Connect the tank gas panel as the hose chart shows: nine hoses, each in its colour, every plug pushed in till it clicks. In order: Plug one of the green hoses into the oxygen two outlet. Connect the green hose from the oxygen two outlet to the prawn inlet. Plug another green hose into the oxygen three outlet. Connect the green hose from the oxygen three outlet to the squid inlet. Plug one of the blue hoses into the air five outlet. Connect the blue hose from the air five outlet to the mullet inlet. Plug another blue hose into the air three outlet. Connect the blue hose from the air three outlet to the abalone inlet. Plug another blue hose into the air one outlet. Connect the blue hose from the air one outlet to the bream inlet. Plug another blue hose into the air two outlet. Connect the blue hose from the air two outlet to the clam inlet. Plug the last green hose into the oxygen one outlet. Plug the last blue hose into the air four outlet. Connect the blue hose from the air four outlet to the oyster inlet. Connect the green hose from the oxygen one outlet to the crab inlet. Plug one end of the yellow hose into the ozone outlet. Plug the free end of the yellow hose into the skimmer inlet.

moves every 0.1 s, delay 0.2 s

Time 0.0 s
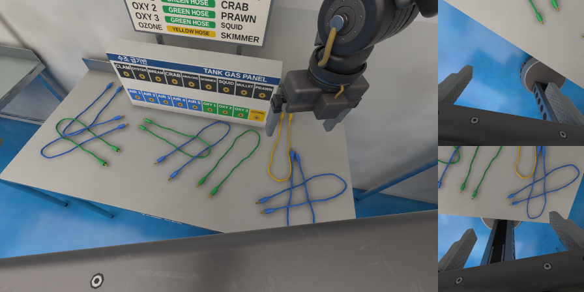C559 R541584310500600500599500511110e600493313 L369592305500600500599500511110e355503248 E494559

hold
R500497500 L500497500
R500491500e500491500 L500491500e500491500
R500483500e500483501 L500483500e500483500
R500477499e500478499 L500477500e500478500
R500475499e501477497 L501474499e501477499
R500476500e501478498 L501475499e501477499
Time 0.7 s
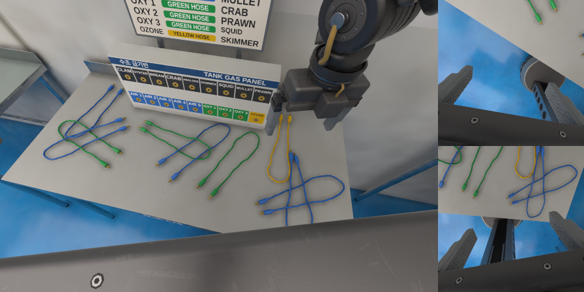C559 R540583310500600500599500511110e600492312 L369591305500600500599500511110e355502247 E494559

R501479500e500480500 L500479500e500479500
R501481500e500480501 L500481500e500480501
R500482500e499480501 L500482500e499480501
R500485500e498482504 L500486500e498483502
R500492500e498490503 L500492500e498490502
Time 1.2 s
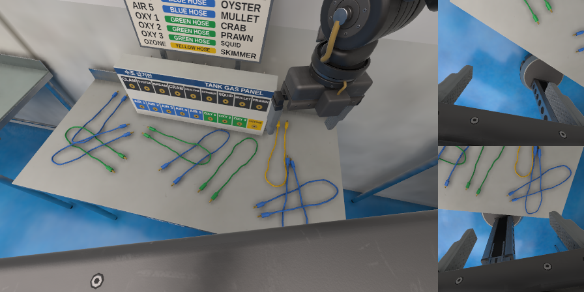C559 R541583310500600500599500511110e600492312 L369591305500600500599500511110e355502247 E494559

hold
L500500500
hold
hold
R499502499497508502460 L501510489501507496460
R498505499494517504460 L502523478502516491460
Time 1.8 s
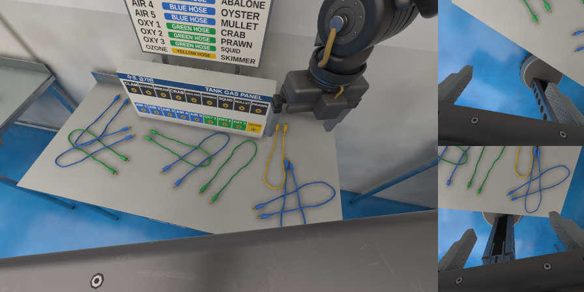C559 R541584310500600500599500511110e600493313 L369592305500600500599500511110e355503248 E494559

R496508499492524506460 L502534468503522487460e476544463
R495509499491528506460 L502540462504525485460e479547459
R496509499491528505460 L504540463504523486460e484545461
R498508501491525505460 L506536469504519489461e493526472
R500509501491524505464 L508536470506517490500e503497481
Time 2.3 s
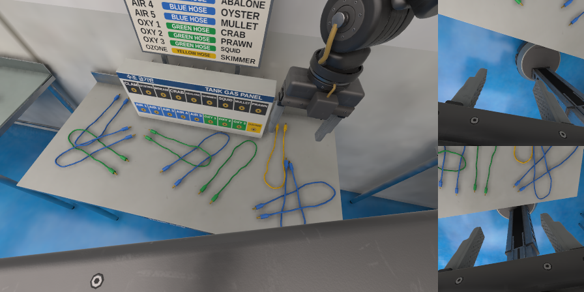C559 R539588310489599489596507472071e608501315 L370608290521598502595480476062e345525229 E494559

R502509502490526504500 L508538468508516491500e506483484
R502509502489528504500 L507541466511514490500e504491485
R501510502488529503500 L506541467513512489500
R500510502486530502500 L505539469514511490500
R502510502485531501500e520521494 L504532475511508492500
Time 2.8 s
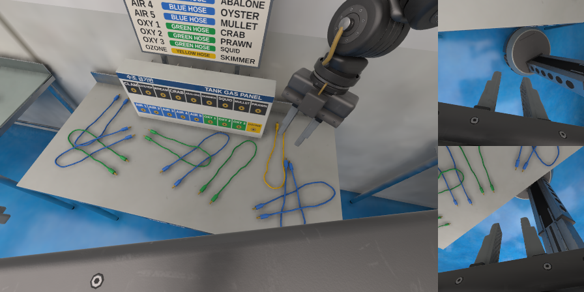C559 R538593311473594480569504428030e618512314 L373629273541591507578470445030e345524219 E494559

R504511503485530501500e520519492 L503520483507505494500
R506512504485530501500e520520491 L503510492
R508512504484530500500
R509512503484530499500
R509512502484529499500 L499499499500500500500
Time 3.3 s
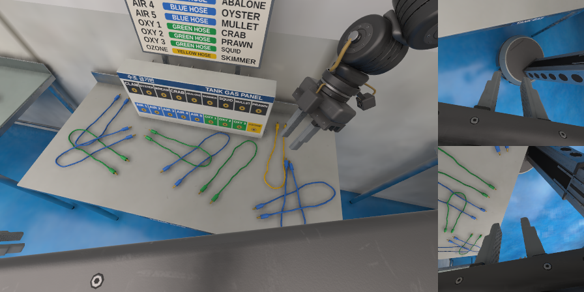C559 R541599313458587473518479404030e630524310 L376642264552584515567470432030e344528219 E494559

R509513503483529498500
R510513503482529498500
R512514502482529498500e517515483
R514514502482528497500 L501500500
R515514502482528497500
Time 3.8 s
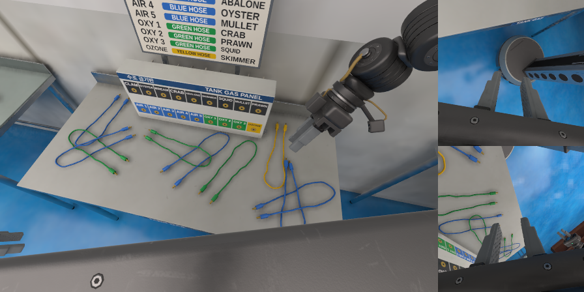C559 R546606314445579473466449421030e640535303 L376642264552584515567470432030e345528219 E494559

R516515501481528497500
R517515500481528496500 L500500500
R518515499481528496500
R519516498481528496500
R521516498481527496500
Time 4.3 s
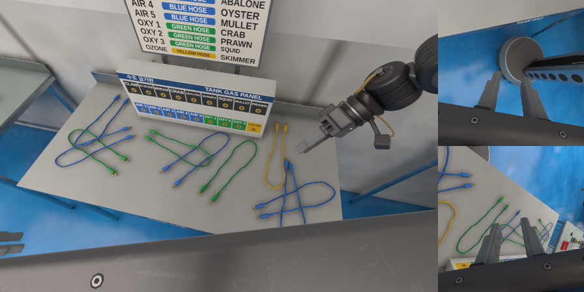C559 R554614315437574477431433472030e647543292 L376641264552584515567470432030e344528219 E494559

R522516497480527496500
R523516496480527496500
R524516494481527496500
R525516493481527496500
R526516493480527496500
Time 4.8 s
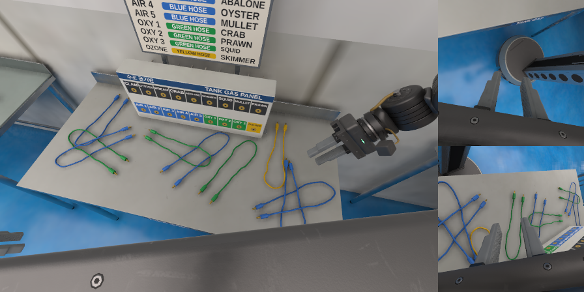C559 R566623313432572485428440535030e654550278 L376641264552584515567470432030e344528219 E494559

R528516491480527496500
R529515490480527495500
R529514489480527495500
R530513488481527495500
R531513486481527495500
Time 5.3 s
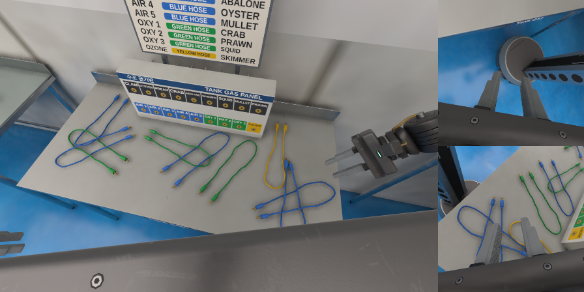C559 R583632308432573494461472588030e658554262 L376641264552584515567470432030e344528219 E494559

R532513484481528495500
R533511483481528495500
R534510481482528495500e500504465
R534508481482527495500e499505468
R533507481483526495500e498504471
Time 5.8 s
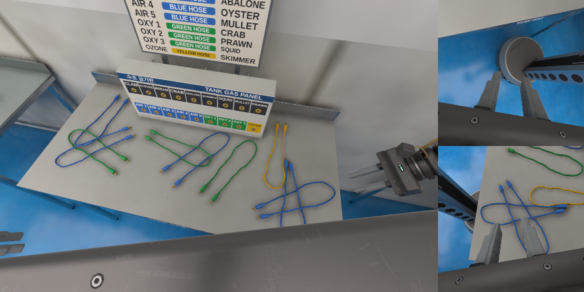C559 R599638300437578500507505600030e660556244 L376641264552584515567470432030e344528219 E494559

R531506481485524495500e498501474
R524504484488518496500e498501481
R516502490492512497500
R508501496496506498500
hold
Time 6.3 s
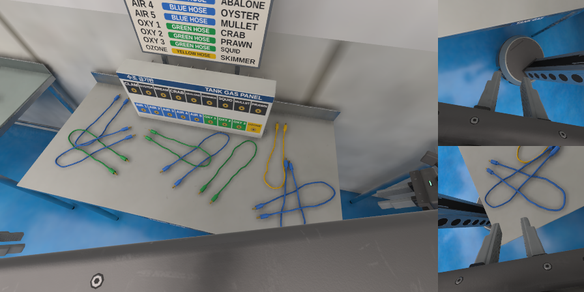C559 R615641291445583504548528583030e658557231 L376642264552584515567470432030e344528219 E494559

hold
hold
B500500501
B498500506
B496500516
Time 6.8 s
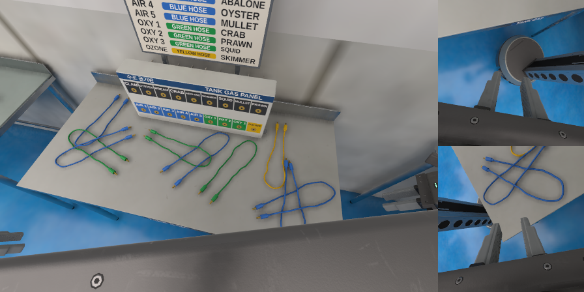C559 R616642290446584504551529581030e659557231 L376641264552584515567470432030e344528219 E494559

B493500527
L499500498 B490500537
R499499499 B487499546
B485499554
B484499561
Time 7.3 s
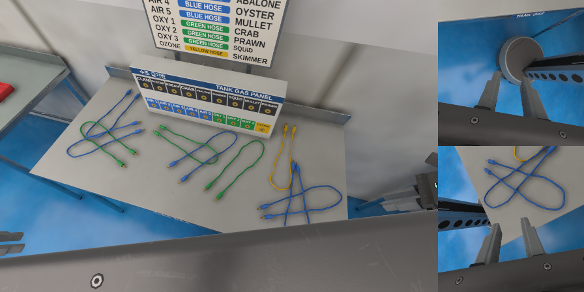C559 R616642290446584504551529581030e658557233 L376642264552584515567470432030e344528214 E494559

R500500500 L500500499 B482499566
R500500501 B480499572
B479498577
B479498579
L500499498 B479498576
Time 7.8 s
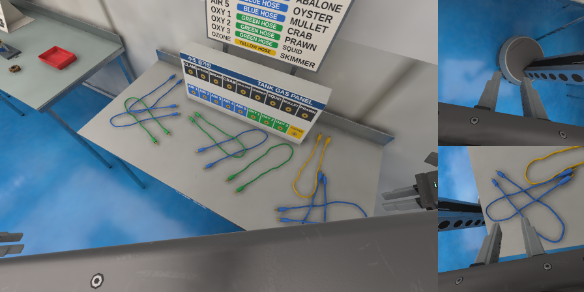C559 R616642290446584504551529581030e658557235 L376642263552584515567470432030e345528212 E494559

B480498575
B480498574
B481498570
L501500501 B482499563
B484499559
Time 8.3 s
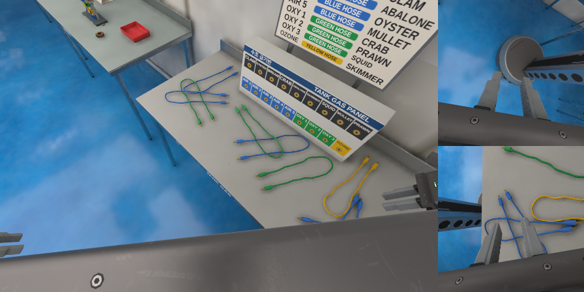C559 R616641290446584504551529581030e658557234 L376641263552584515567470432030e345528214 E494559

B486499551
B489499544
B491499533
L501500502 B494499523
R501500500 B497499513
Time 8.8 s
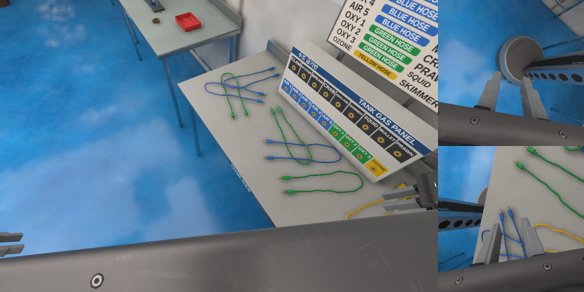C559 R616641290446584504551529581030e659557233 L376642264552584515567470432030e345528217 E494559

R501500499 L500500502 B501499505
B508499503
B518500505
R500501503 B529500509
B538500511
